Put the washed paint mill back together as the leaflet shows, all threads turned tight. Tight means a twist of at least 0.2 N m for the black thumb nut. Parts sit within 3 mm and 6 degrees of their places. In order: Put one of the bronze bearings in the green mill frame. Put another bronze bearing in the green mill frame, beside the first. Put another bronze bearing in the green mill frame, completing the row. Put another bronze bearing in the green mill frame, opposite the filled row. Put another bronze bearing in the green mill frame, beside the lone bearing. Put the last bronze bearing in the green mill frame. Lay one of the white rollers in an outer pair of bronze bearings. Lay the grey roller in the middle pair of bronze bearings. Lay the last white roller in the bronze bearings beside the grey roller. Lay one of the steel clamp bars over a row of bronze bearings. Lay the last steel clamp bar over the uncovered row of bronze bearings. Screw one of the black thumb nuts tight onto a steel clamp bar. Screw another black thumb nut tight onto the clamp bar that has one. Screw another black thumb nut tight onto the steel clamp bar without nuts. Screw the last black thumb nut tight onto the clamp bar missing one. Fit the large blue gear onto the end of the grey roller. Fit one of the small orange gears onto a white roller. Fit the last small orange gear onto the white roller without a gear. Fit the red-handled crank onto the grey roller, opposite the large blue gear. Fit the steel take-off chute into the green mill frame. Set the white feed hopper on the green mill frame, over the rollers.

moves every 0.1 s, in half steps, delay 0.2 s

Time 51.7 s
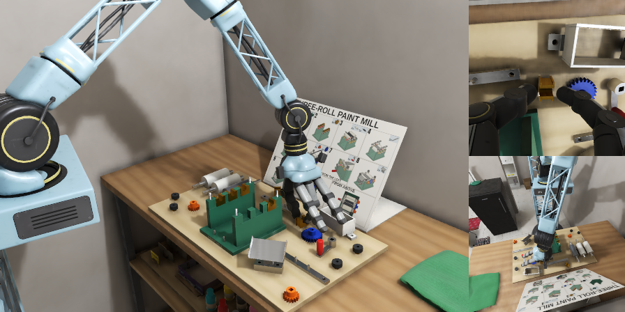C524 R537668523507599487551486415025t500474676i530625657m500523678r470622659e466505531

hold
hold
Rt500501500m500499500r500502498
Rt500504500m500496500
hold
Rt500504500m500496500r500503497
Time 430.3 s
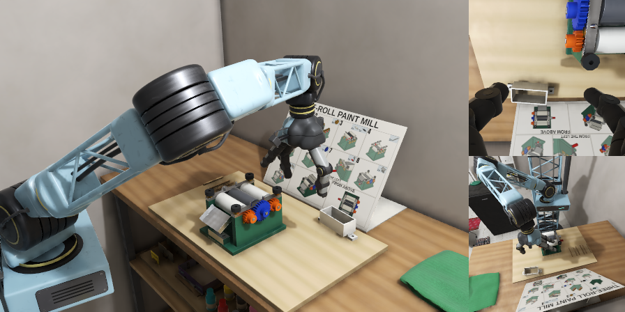C524 R537636513503600502444500583103t500436676i530624657m500562678r470625657e479554411

R500504500
hold
hold
hold
R500506500
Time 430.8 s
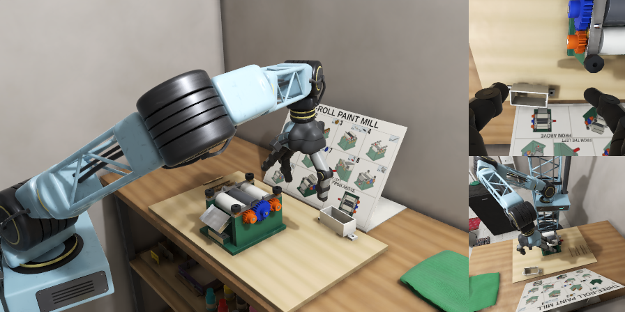C524 R537639513502600502444500583103t500436676i530624657m500562678r470625657e480555411

R500514500
R499520502
R499524502
R500522500
R500516500
R500510500
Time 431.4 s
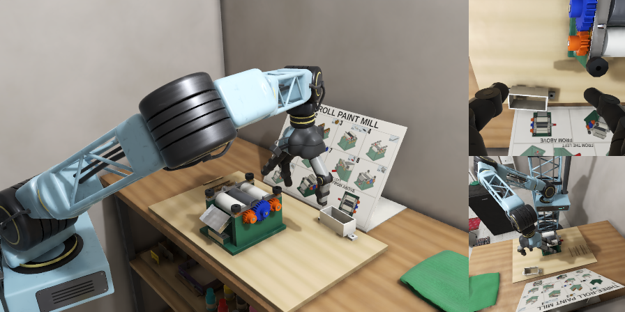C524 R537643513502600502444500583103t500436676i530624657m500562678r470625657e481557411

R500506500
hold
hold
R500500500
Re502506497
hold
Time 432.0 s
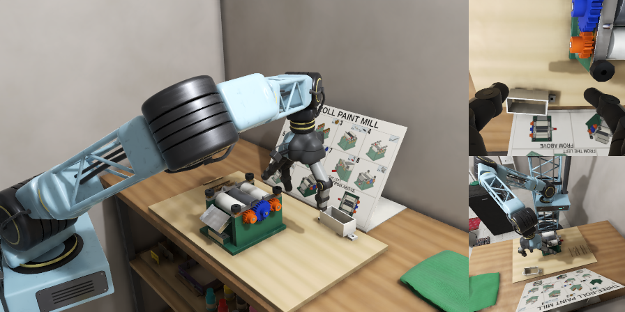C524 R537645513502600502444500583103t500436676i530624657m500562678r470625657e481557411

hold
R500494500
R500486500
R500478500
R498470499
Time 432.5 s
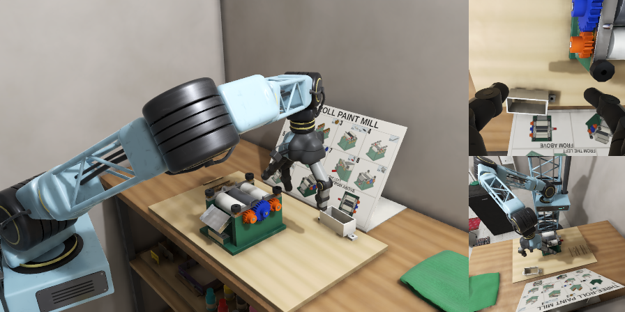C524 R537645513503600502444500583103t500436676i530624657m500562678r470625657e481558411

R498460499e492488501
R499458502
R500484500
R500510500
R500516500
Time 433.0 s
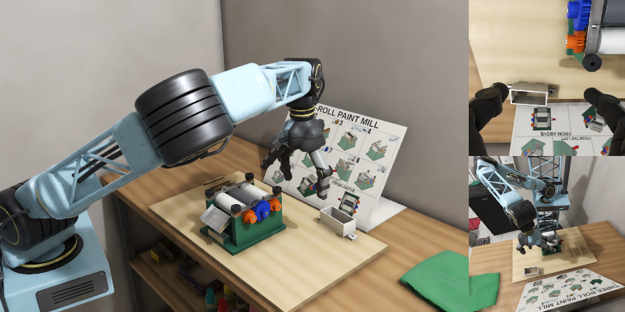C524 R537636513503600502444500583103t500436676i530624657m500562678r470625657e479554411

R500510500
hold
hold
hold
R500506500
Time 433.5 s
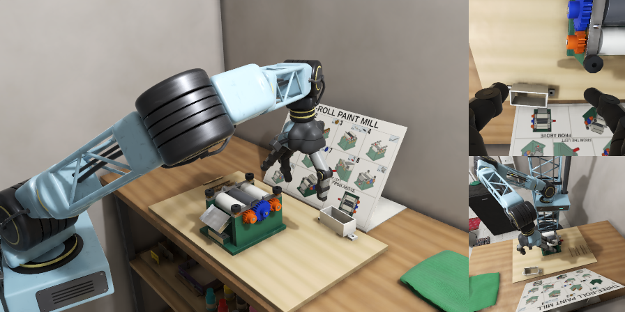C524 R537639513502600502444500583103t500436676i530624657m500562678r470625657e480555411

R500514500
R500522500
R499524502
R499522502e508514496
R500516500
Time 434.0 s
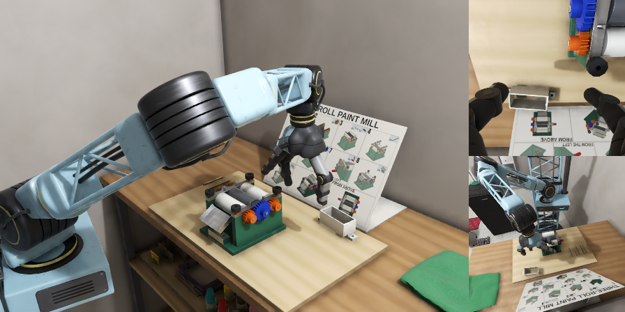C524 R537643513502600502444500583103t500436676i530624657m500562678r470625657e481556411

R501510498
R500506500
hold
hold
hold
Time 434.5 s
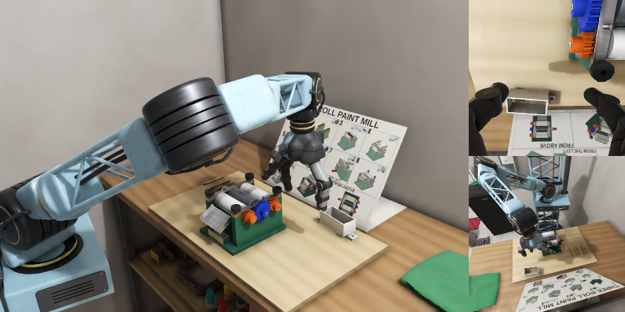C524 R537646513502600502444500583103t500436676i530624657m500562678r470625657e482558411

R500494500
R500488500
R500478500
R500468500
R500460500e492488501
R500458500e493490500
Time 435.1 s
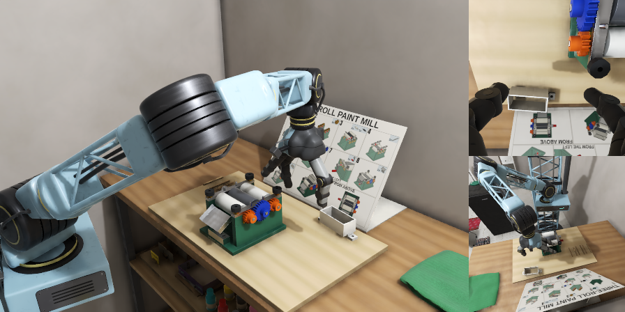C524 R537642513503600502444500583103t500436676i530624657m500562678r470625657e481557411

R500484500
R500510500
R500516500
R500510500
hold
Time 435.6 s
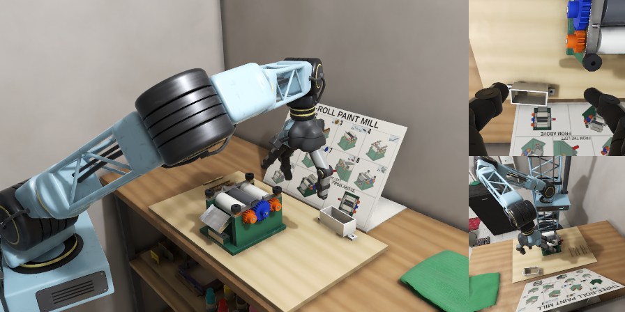C524 R537638513502600502444500583103t500436676i530624657m500562678r470625657e480555411

hold
hold
R498506499
R500514500
R500522500
R499524502
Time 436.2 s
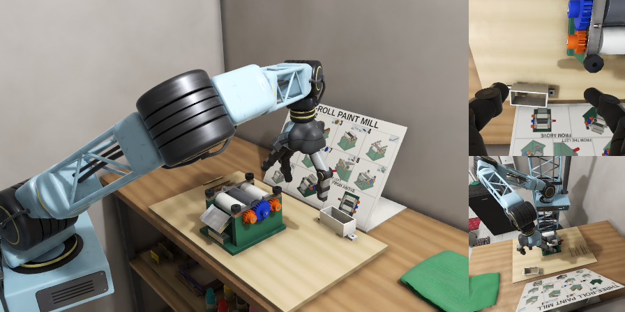C524 R537640513503600502444500583103t500436676i530624657m500562678r470625657e480556411

R499520502
R500516500
R501512498
R500506500
R500502500
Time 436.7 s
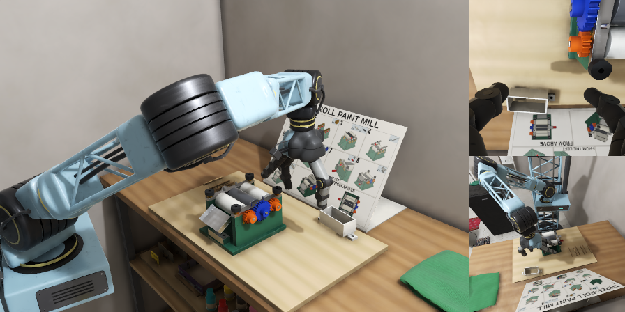C524 R537645513502600502444500583103t500436676i530624657m500562678r470625657e481557411

hold
R500500500
hold
hold
R500494500e502504497
R500486500
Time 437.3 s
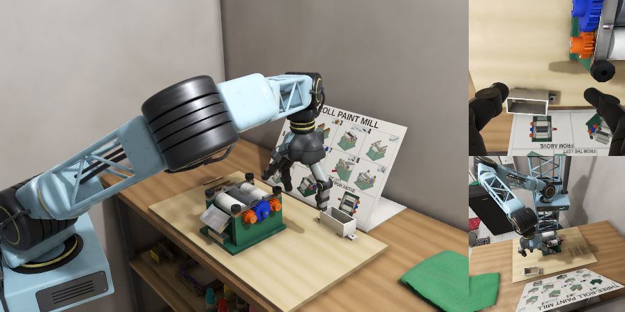C524 R537646513502600502444500583103t500436676i530624657m500562678r470625657e481557411

R500478500
R500470500
R500460500
R498458499e490488500
R498482499
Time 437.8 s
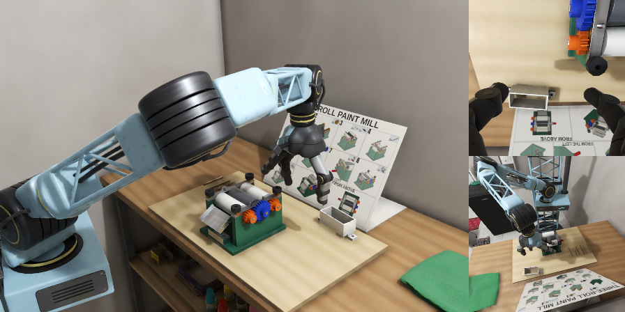C524 R537639513503600502444500583103t500436676i530624657m500562678r470625657e480555411

R500510500
R502518501
R500510500
hold
R500502500
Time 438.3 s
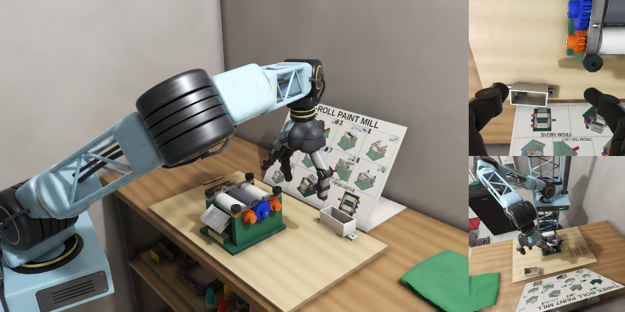C524 R537638513502600502444500583103t500436676i530624657m500562678r470625657e480555411

hold
hold
R500506500
R500514500
R500520500
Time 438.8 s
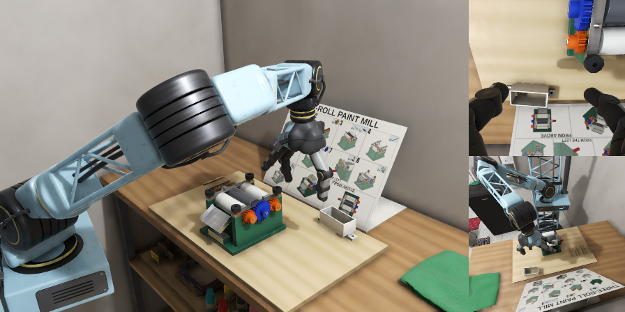C524 R537639513503600502444500583103t500436676i530624657m500562678r470625657e480555411

R499524502
R499522502
R500516500
R500510500
R500506500
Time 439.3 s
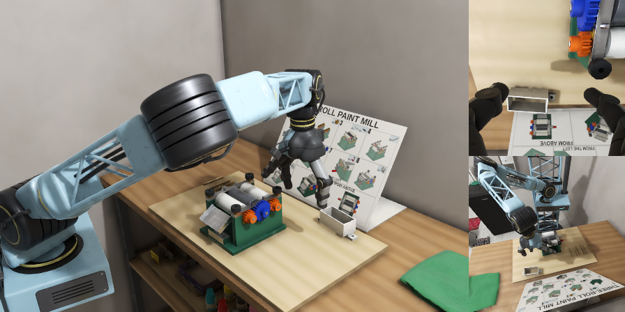C524 R537645513502600502444500583103t500436676i530624657m500562678r470625657e481557411

hold
hold
R500494500e501504496
R500488500
R500478500
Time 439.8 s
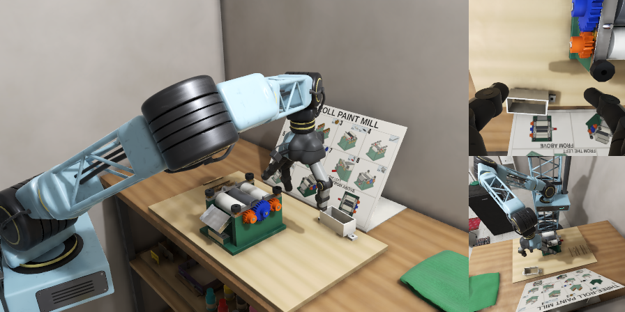C524 R537645513503600502444500583103t500436676i530624657m500562678r470625657e481558411

R500468500
R498460499
R498460499e492488501
R500482500
R500510500
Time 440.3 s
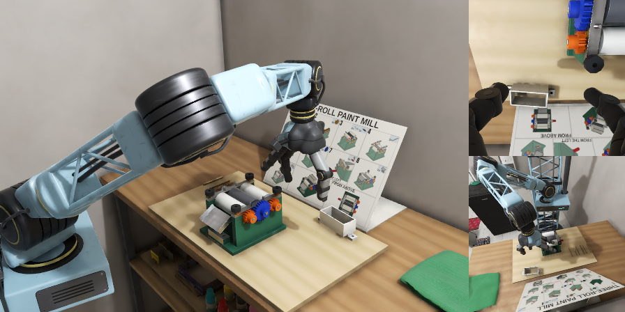C524 R537637513503600502444500583103t500436676i530624657m500562678r470625657e480555411

R500518500
R500510500
hold
hold
hold
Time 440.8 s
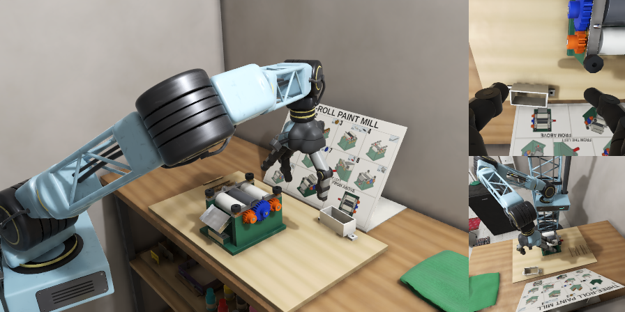C524 R537638513503600502444500583103t500436676i530624657m500562678r470625657e480555411

R500508500
R500514500
R500520500
R499524502
R499522502
R500518500e508514496
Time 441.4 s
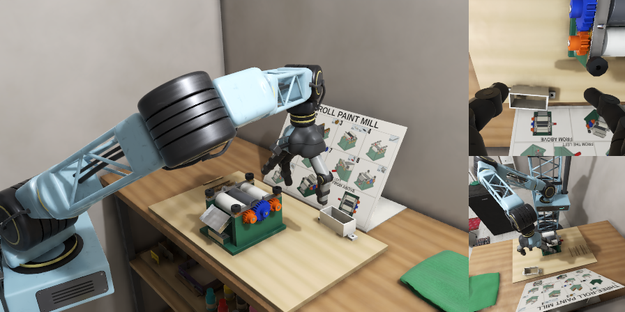C524 R537643513503600502444500583103t500436676i530624657m500562678r470625657e481556411

R500510500e505510496
R501506498
R500502500
hold
R500500500
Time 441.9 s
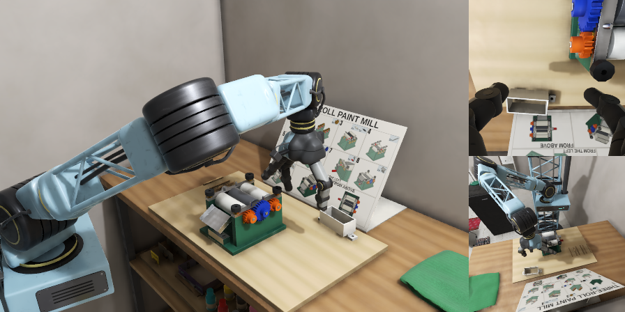C524 R537646513502600502444500583103t500436676i530624657m500562678r470625657e482558411

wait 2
R500494500
R500486500
R500478500
R500470500
R500460500e492488501
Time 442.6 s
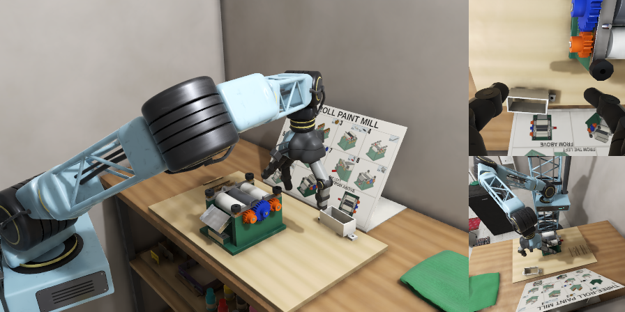C524 R537644513503600502444500583103t500436676i530624657m500562678r470625657e481557411

R499458502e493488500
R500484500
R500510500
R500516500
R500510500
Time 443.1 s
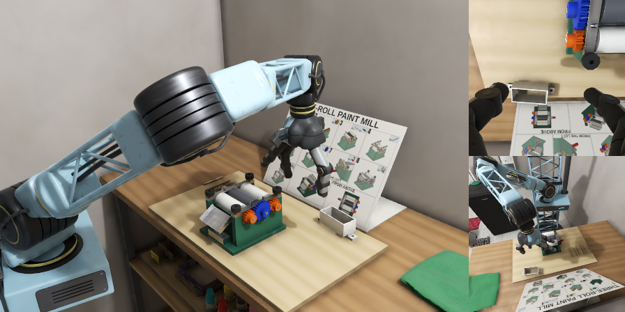C524 R537637513503600502444500583103t500436676i530624657m500562678r470625657e480555411

hold
hold
hold
R498506499
R498514499
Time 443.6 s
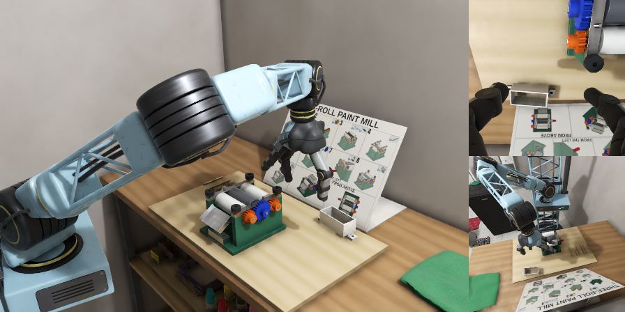C524 R537639513503600502444500583103t500436676i530624657m500562678r470625657e480555411

R500522500
R502524501
R500522500
R498516499e505512496
R500510500
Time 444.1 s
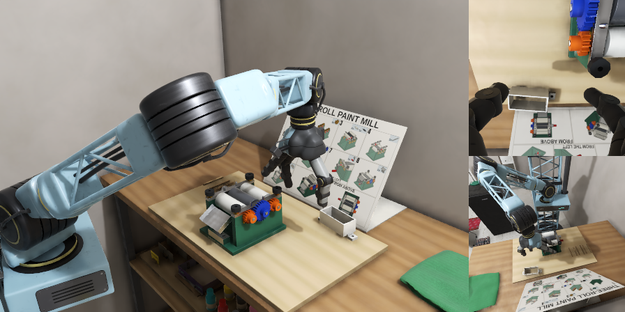C524 R537643513502600502444500583103t500436676i530624657m500562678r470625657e481556411

R502506501
hold
hold
hold
R498494499
R498488499
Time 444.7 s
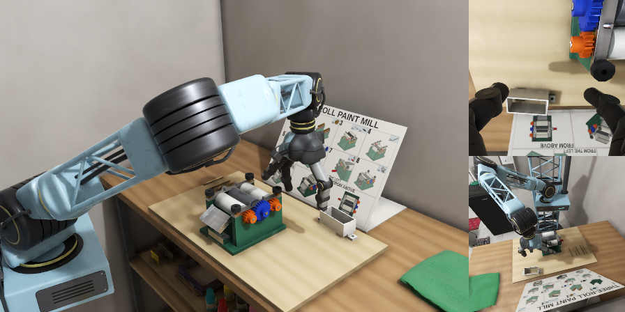C524 R537646513502600502444500583103t500436676i530624657m500562678r470625657e482558411

R500478500
R500468500
R500460500
R500460500e493490500
R500484500
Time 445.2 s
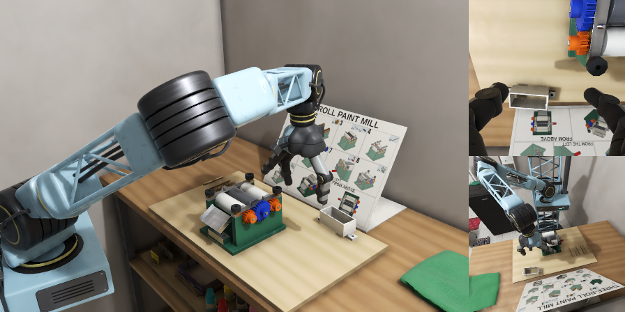C524 R537639513503600502444500583103t500436676i530624657m500562678r470625657e480555411

R500510500
R499516502
R500510500
hold
hold
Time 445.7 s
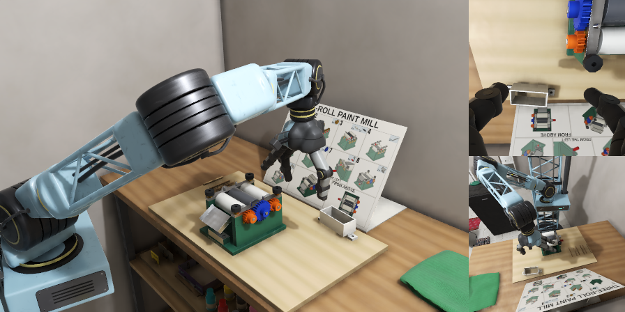C524 R537638513503600502444500583103t500436676i530624657m500562678r470625657e480555411

hold
R500506500
R500514500
R499522502
R499524502
R500522500
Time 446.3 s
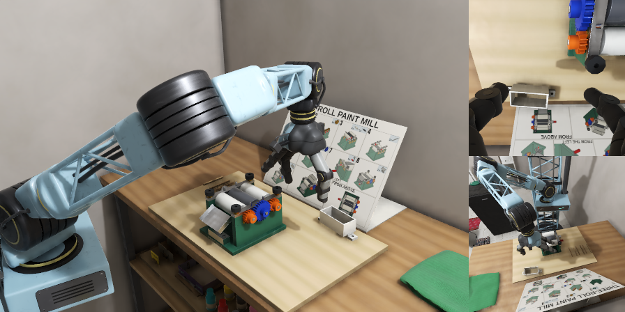C524 R537640513502600502444500583103t500436676i530624657m500562678r470625657e480556411

R500516500
R500510500
R500506500
hold
hold
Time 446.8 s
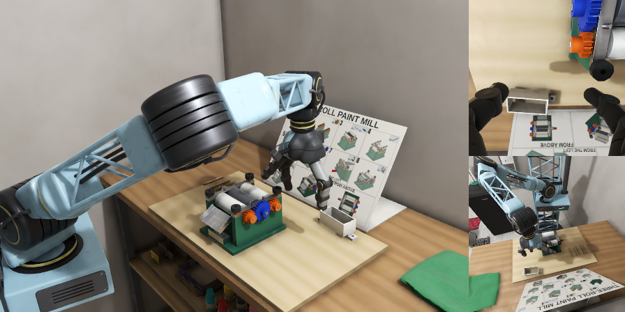C524 R537645513502600502444500583103t500436676i530624657m500562678r470625657e481557411

hold
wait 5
R500494500e501504498
R498484499e498500496
R492466490e485488490
R481450475e471476479
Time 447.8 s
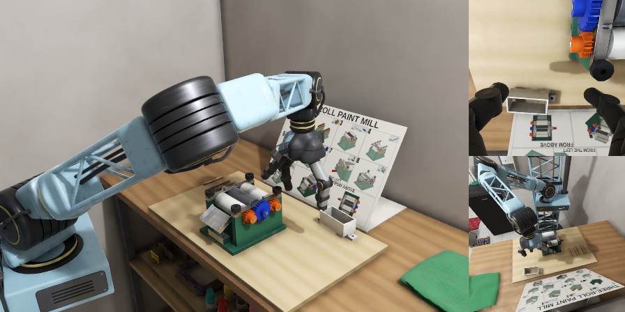C524 R537644513503600502444500583103t500436676i530624657m500562678r470625657e481558411

R464452450e451472455
R449464430e438474439
R449478430e441482439
R457490443e451492451
R472498460
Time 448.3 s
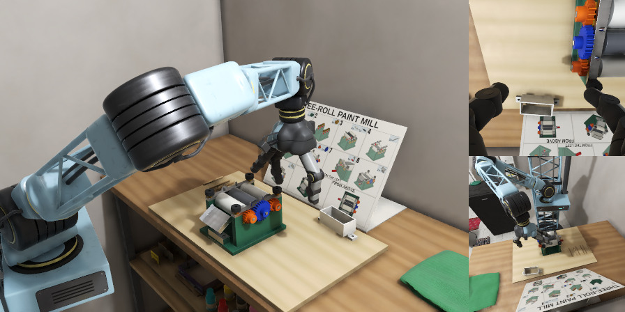C524 R528634501503600502444500583103t500436676i530624657m500562678r470625657e471552401

R481500472
R487500484
R494500491
R498500496
hold
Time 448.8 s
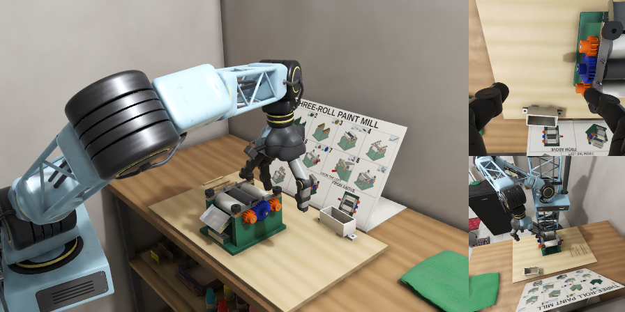C524 R522633492503600502444500583103t500436676i530624657m500562678r470625657e461550392

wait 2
Re495488507
Re483466517
R499500502e474448526
Re471444531
Re470446532
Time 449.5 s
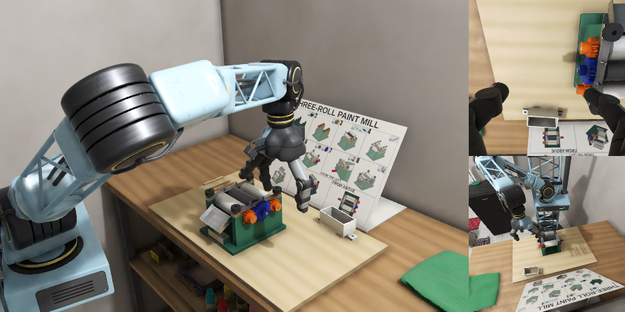C524 R522633492502600502444500583103t500436676i530624657m500562678r470625657e460547394

Re470450535
Re472452536
Re471454538
Re472456539
Re474458540
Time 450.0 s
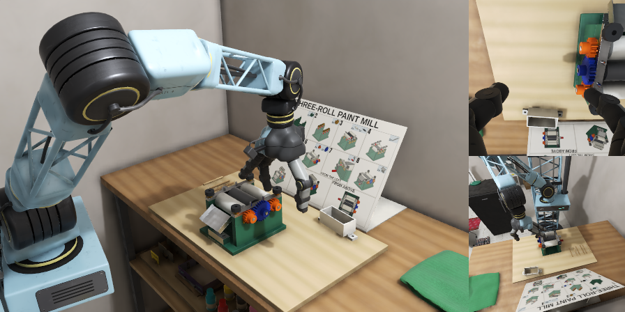C524 R522633492502600502444500583103t500436676i530624657m500562678r470625657e452533403

Re476460542
Re474462543
Re476466544
Re477468543
Re479470544
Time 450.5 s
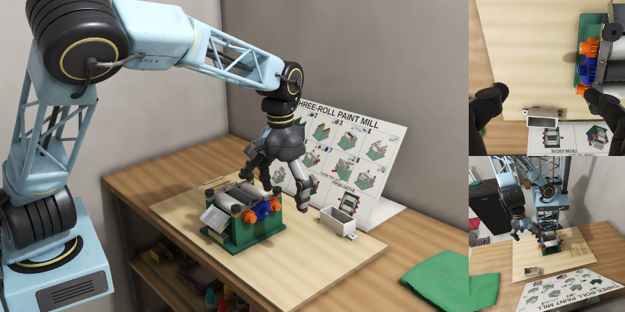C524 R522633492502600502444500583103t500436676i530624657m500562678r470625657e444519417

Re479472544
Re482474543
Re482476543
Re483478542
Re483480542
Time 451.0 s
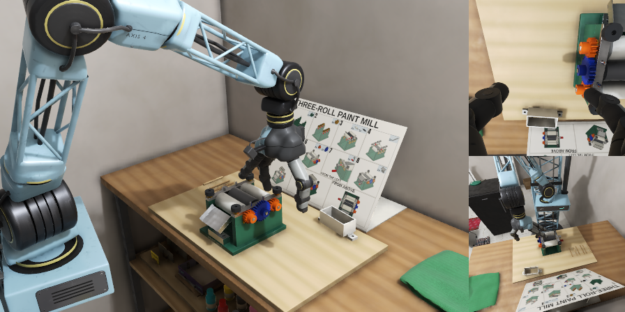C524 R522633492502600502444500583103t500436676i530624657m500562678r470625657e439513426

Re484482540
Re485484538
Re487486540
Re489490529
R500498500
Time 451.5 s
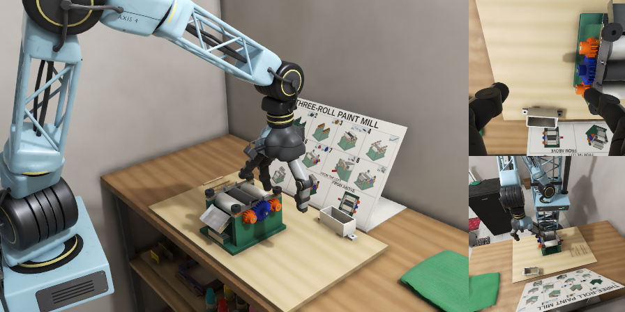C524 R522633492502600502444499583103t500436676i530624657m500562678r470625657e435508437

hold
hold
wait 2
R500502500
Re507492500
Re511488498
